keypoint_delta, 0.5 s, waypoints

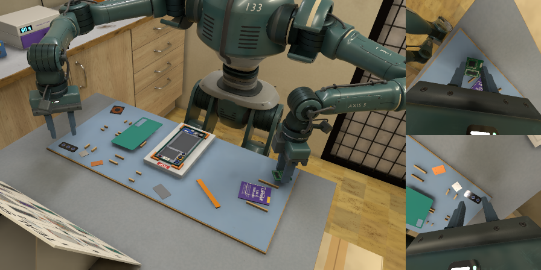R -327 546 685, 0 100 0, -93 0 -38, 38. L 252 576 608, 0 100 -1, 9 -1 -100, 35. Base. Camera 616, 5 61 79, 100 -8 0

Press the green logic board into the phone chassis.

R500500500 L419483517530501520470501481
